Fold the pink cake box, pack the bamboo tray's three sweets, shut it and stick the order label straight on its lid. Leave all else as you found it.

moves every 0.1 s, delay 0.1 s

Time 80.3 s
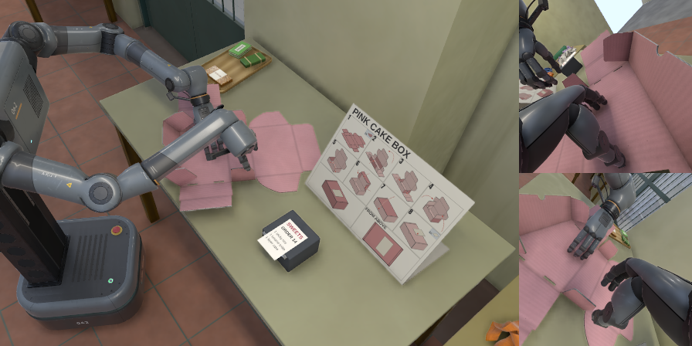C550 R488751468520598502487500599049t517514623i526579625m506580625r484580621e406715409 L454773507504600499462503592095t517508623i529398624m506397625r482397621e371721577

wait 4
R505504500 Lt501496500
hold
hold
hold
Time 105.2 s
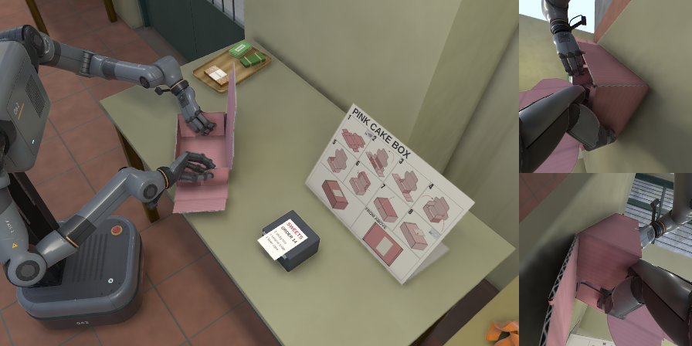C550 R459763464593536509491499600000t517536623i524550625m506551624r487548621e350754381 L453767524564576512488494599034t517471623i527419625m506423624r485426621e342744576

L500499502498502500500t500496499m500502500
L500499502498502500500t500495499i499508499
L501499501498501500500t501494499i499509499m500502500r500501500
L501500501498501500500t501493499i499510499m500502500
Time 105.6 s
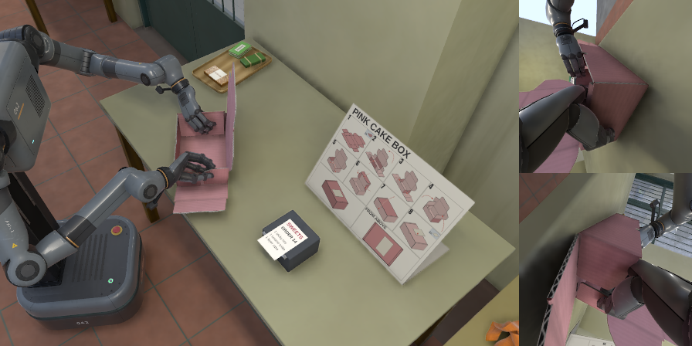C550 R459763464593536509491499600000t517536623i524550625m506551624r487548621e350754381 L453766524564576509491497600029t517469622i526421625m506425624r485427621e342744576

L500500500498502500500t501493498i499510499m500503500r500501500
Lt501491498i499510499r500502500
L500499500499501500500t501490497i499511498m500503499
Lt501488496m500503499
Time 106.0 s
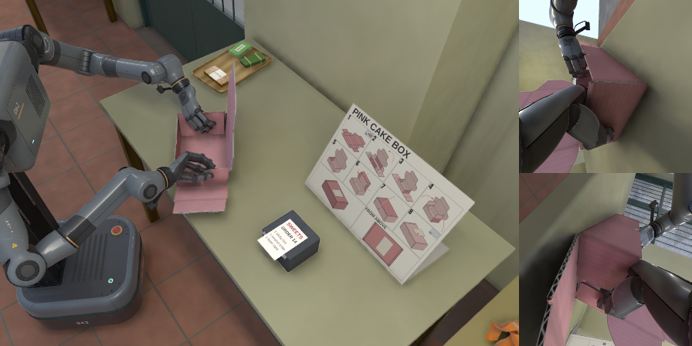C550 R459763464593536509491499600000t517536623i524550625m506551624r487548621e350753381 L453766524564576506492499600026t517468622i526423625m506427624r485429621e342743577

L500500500t502488496i499511498m500504499r500501500
Lt502487496i499511498
Lt502487496i499512498m500504499
Lt502486495i499512498r500501500
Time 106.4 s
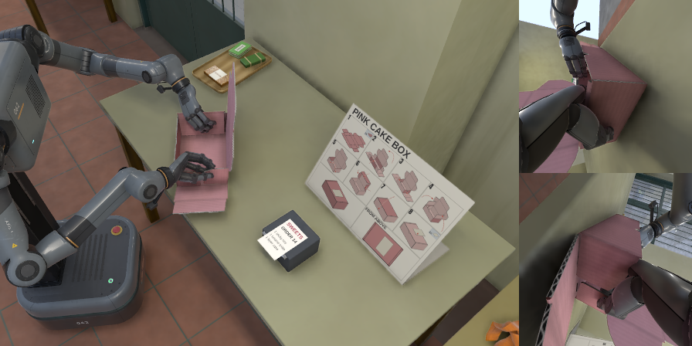C550 R459763464593536509490499600000t517536623i524550625m506551624r487548621e350753381 L453766524565576505493499600023t517466622i526425624m506429624r485430621e342743577

L499500499t502485495i499513498m500504499
L498499499t503483495m500505499
Lt503483494i499514497
Lt503481494i499515497m500506499r500501500
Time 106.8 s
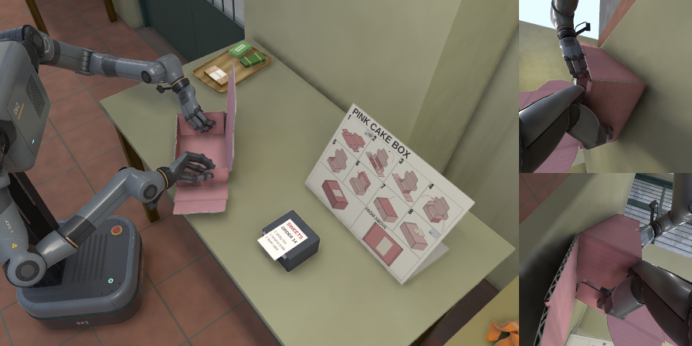C550 R459763464593536509490499600000t517536623i524550625m506551624r487548621e350753381 L453766524565576505493499600021t517465622i526426625m506429624r485431621e342743577

Lt503480492i499516496m500507498r500502500
Lt504479492i499516496
Lt504478491i499517496m500507498
Lm500508498
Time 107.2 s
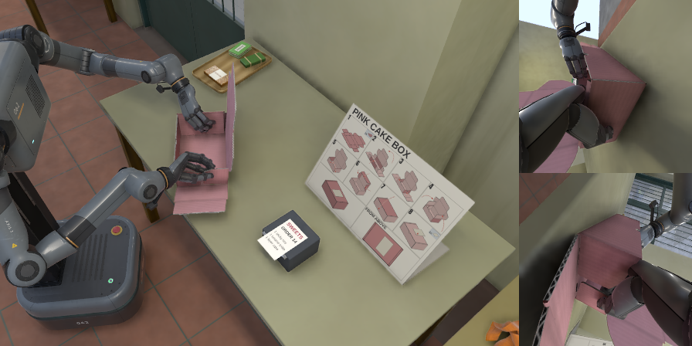C550 R459763464593536509490499600000t517536623i524550625m506551624r487548621e350753381 L453766524565576505493499600020t516464622i526427625m506430624r486433621e342743577

Lt504477490i499518495
L500500500t505476489i499518495m500508497r500501500
hold
L500500501t505475489i498519495m500509497
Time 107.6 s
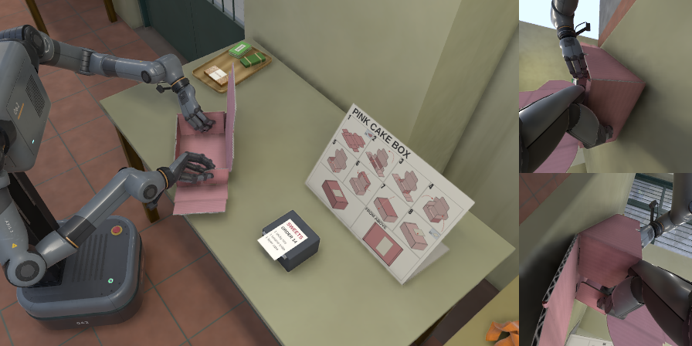C550 R459763464593536509490499600000t517536623i524550625m506551624r487548621e350753381 L453766524565576505493499600018t516464621i526427625m506431624r486433621e342743577

Lt505474489i498520495
Lt505473488i498521494m500510497r500505498
L500499501
Lt506472487i498522494m500511496
hold
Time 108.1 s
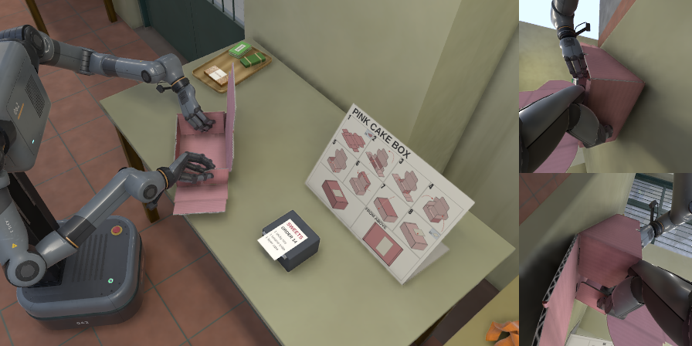C550 R459763464593536509490499600000t517536623i524550625m506551624r487548621e350753381 L453766525565576505493499600017t516463621i526427625m506431624r486434621e342743577

L500500501
L500500502
hold
hold
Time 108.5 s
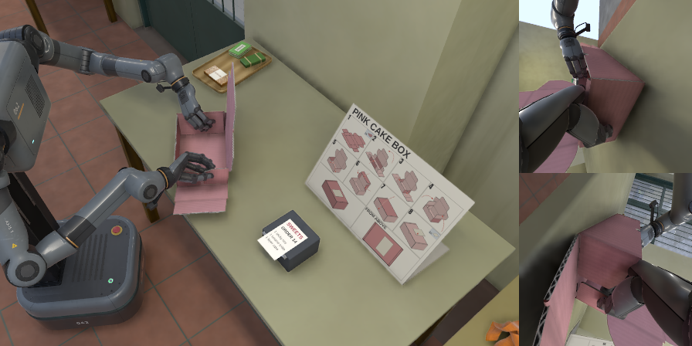C550 R459763464593536509490499600000t517536623i524550625m506551624r487548621e350753381 L453766525565576505493499600017t516462621i526428625m506431624r486434620e341743577

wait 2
L500499501
Rt503519493i499483492m500495497
L500499500
L500499500
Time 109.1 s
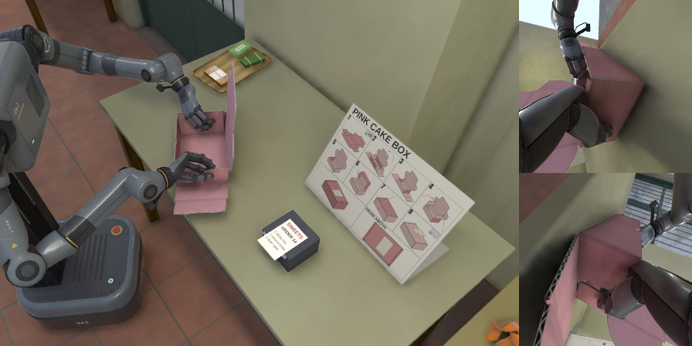C550 R459763464593536509490499600000t517536623i524550625m506551624r487548621e350753381 L453766525565576505493499600017t516462621i526428625m506431624r486434620e341743578

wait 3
L500499500
Lt507473487m500511496
L501498500
hold
hold
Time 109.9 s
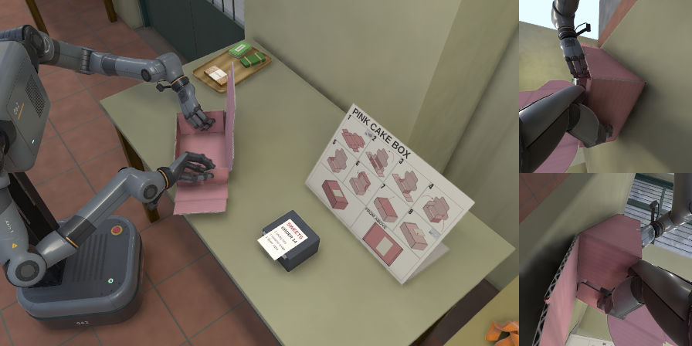C550 R459763464593536509490499600000t517536623i524550625m506551623r487548621e350753381 L453765525565576505493499600016t517462621i526428625m506431624r486434620e342743578

hold
Lt503486495i499511498m500506498r500502500
Lt500500499i500501500m500501500r500501500
Lt500501500i500499500m500499500r500499500
Lt500501500i500499500m500499500r500498500
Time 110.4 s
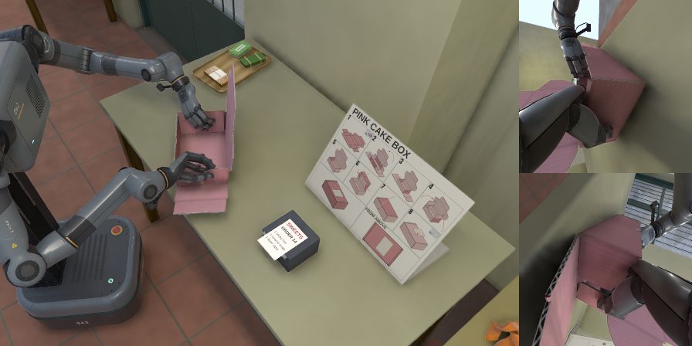C550 R459763464593536509490499600000t517536623i524550625m506551623r487548621e350753381 L453765525565576505493499600019t516464622i526427625m506430624r486434621e342743578

Lt500501500i500499500m500498500r500497500
hold
L500501500501499500500i500500499m500499499
L500502499502498500500i500501499
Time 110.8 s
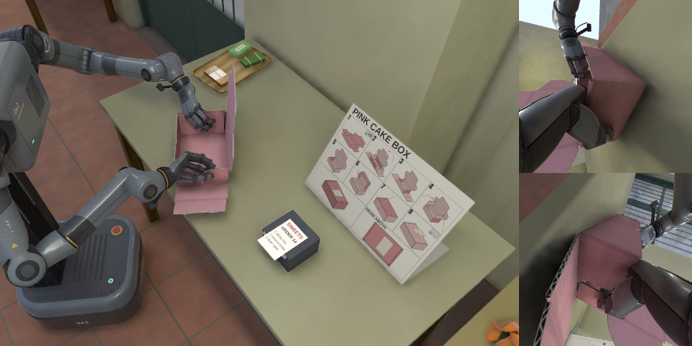C550 R459763464593536509490499600000t517536623i524550625m506551623r487548621e350753381 L453765525565576505493499600025t516466622i526423626m506427625r485431621e342743578

L499501498502498500500i500502499
hold
Lt500506502i500501500m500503501r500499500
Lt501502501i500502500m500500501
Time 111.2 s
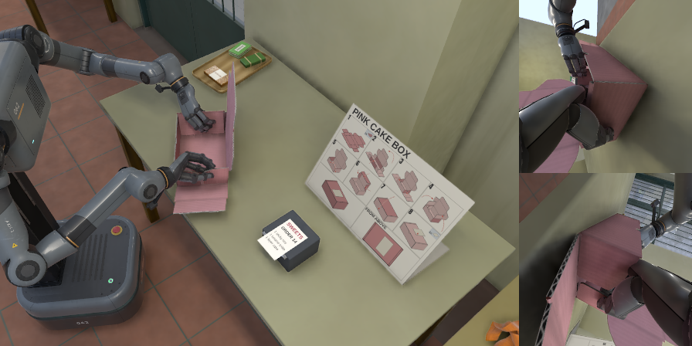C550 R459763465593536509491499600000t517536623i524550625m506551623r487548621e350754381 L453766525564576508490497599026t516467622i526422625m506427624r485431621e342743577

Lt501497500i500505500m500501500
Lt500507501i499509500m500503500
Lt500498501i500500499m500501500r500505500
Lt500496499i500503499m500501499r500501500
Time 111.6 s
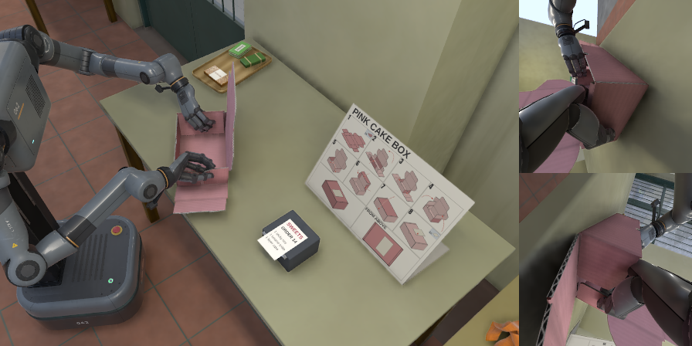C550 R459763465593536509491499600000t517536623i524550625m506551623r487548621e350754381 L453766525564576508490497600027t517469623i526424625m506428625r485430621e342743577

L501500501500501500500t502479493i499510498m500505498
Lt504470486i498519496m500509497
L500500500499501500500t504470485i498520495m500510497
Lt505474488i499518495m500510497r500501500
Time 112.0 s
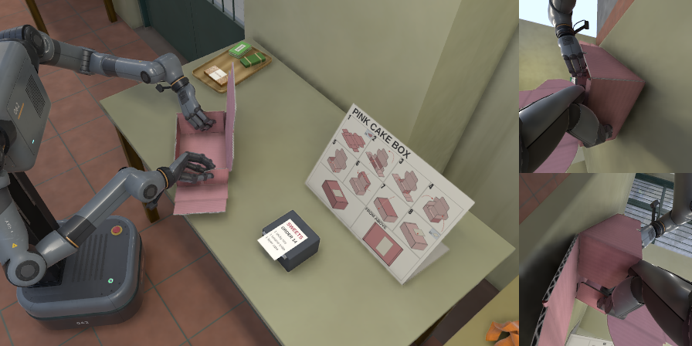C550 R459763464593536509491499600000t517536623i524550625m506551623r487548621e350753381 L453766525565576508491497600014t516461621i526429624m506431623r485431621e342743577

Lm500510497r500502500
L500500499499500500500i499517495m500511497r500503500
L500499499499501500500t506475488i499518495
Lr500502500
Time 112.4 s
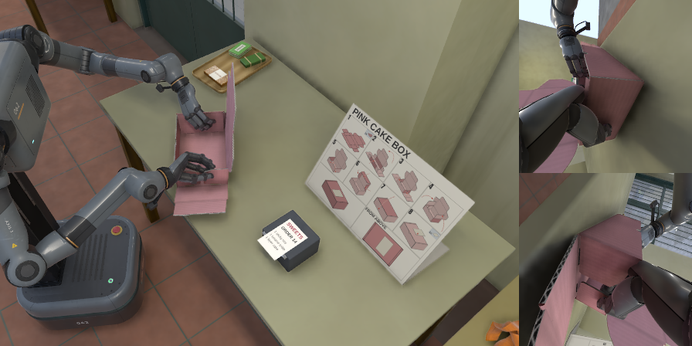C550 R459763464593536509490499600000t517536623i524550625m506551623r487548621e350753381 L453766525565576506492499600012t516460621i526431624m506432624r486433621e342743577

hold
Lm500511496r500506498
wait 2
L500501500498500506500
L501501500497500512500
L502501500498500514500
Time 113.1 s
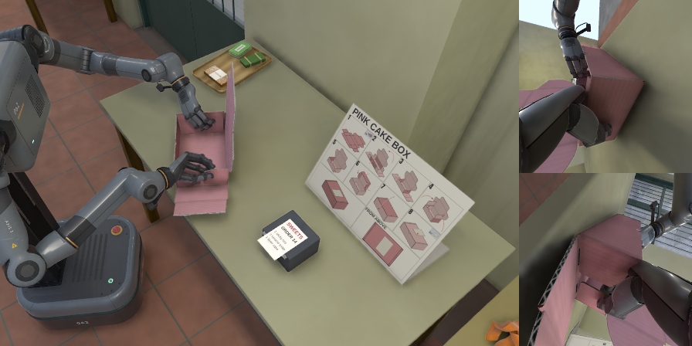C550 R459763464593536509490499600000t517536623i524550625m506551623r487548621e350753381 L453766525564577505493499600011t516460621i526431624m506433624r486435621e343742578

L501502500498501514500
L501502500498501514500r500502500
L501502500498500513500
L501501500498499509500
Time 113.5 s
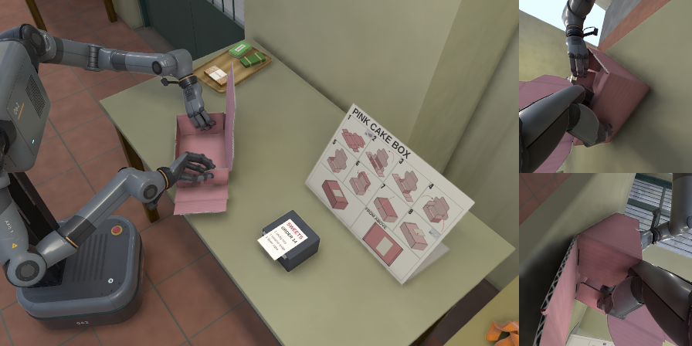C550 R459763464593536509490499600000t517536623i524550625m506551623r487548621e350753381 L453767525545589501494502600011t517461621i525432624m506434623r486436620e351739577

L500500500
hold
hold
hold
Rt503520492m500496498 L500501501494503500500
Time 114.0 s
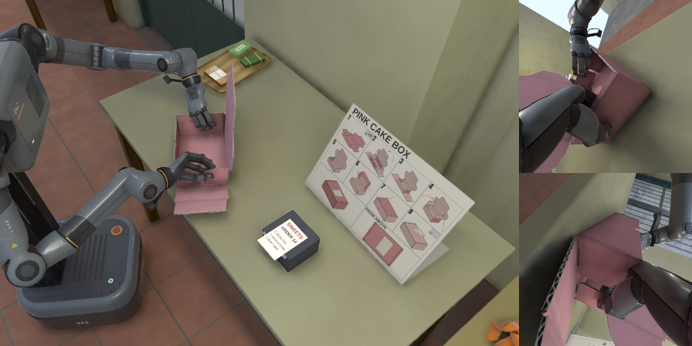C550 R459763464593536509490499600000t517536623i524550625m506551623r487548621e350753381 L452767525539592500493503600011t517461621i525433624m506434623r486435620e353738577

L500501503488505500500
L501501503485505500500
L501501503486504500500
L500500502491503500500t506476488r500505499
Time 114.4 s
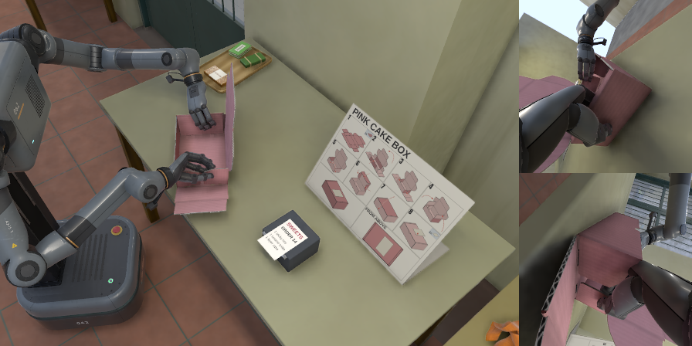C550 R459763464593536509490499600000t517536623i524550625m506551623r487548621e350753381 L453767525539591484499517598010t517460621i525433624m506434624r486435621e352740576

L500500501
Lt505477490i499517494r500506498
hold
hold
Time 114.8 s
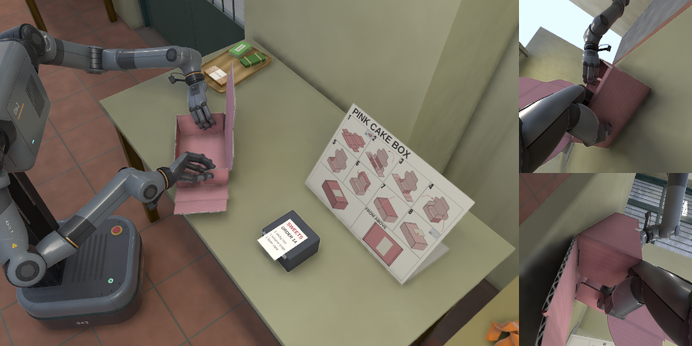C550 R459763464593536509490499600000t517536623i524550625m506551623r487548621e350753381 L453768525539589477502524597010t517459621i525432624m506433624r486434621e352741575

hold
R499502500
R498503500500500500500
R497504500
R497504500500500500500
